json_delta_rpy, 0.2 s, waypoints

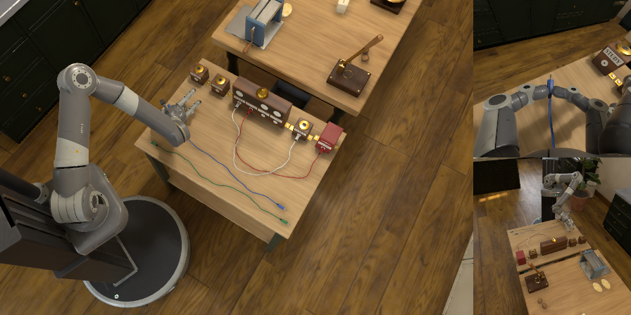R 543 286 60, 25 75 -61, 97 -20 15, 5, tips 0 -18 158, 30 126 155, 0 10 161, -30 125 157. Camera 310 -525 1466, 22 29 -93, 80 -59 0

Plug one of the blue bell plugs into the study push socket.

{"arm": {"position": {"x": 23.8, "y": 9.2, "z": 1.7}, "rotation": {"roll": -0.2, "pitch": -0.2, "yaw": -9.0}, "grip": 0.00, "thumb": {"thumb_x": 0.0, "thumb_y": 18.0, "thumb_z": -11.6}, "index": {"index_x": 0.0, "index_y": 0.2, "index_z": -0.2}, "middle": {"middle_x": 0.0, "middle_y": -28.5, "middle_z": -21.7}, "ring": {"ring_x": 0.0, "ring_y": 2.0, "ring_z": -2.0}}}
